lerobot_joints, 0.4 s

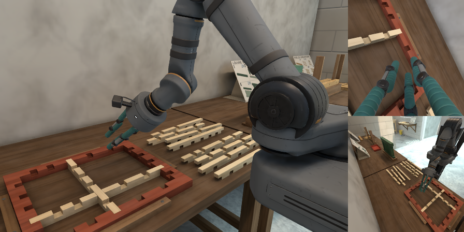R joints -72 69 33 137 -10 -45 107, 577 244 96, 70 27 -66, 62 23 75, 31. Torso joints 714. Base. Camera -52 563 397, 70 -64 -31, -67 -74 1
{"j1.pos": -72.1, "j2.pos": 69.0, "j3.pos": 32.8, "j4.pos": 136.9, "j5.pos": -9.6, "j6.pos": -45.4, "j7.pos": 106.9, "grip.pos": 24, "t1.pos": 713.7, "forward.pos": 0.0, "left.pos": 0.0, "turn_left.pos": 0.0}

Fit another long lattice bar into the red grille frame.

{"j1.pos": -47.3, "j2.pos": 65.4, "j3.pos": 32.4, "j4.pos": 134.5, "j5.pos": -55.2, "j6.pos": -47.6, "j7.pos": 120.0, "grip.pos": 24, "t1.pos": 714.2, "forward.pos": -0.1, "left.pos": -0.1, "turn_left.pos": 0.0}
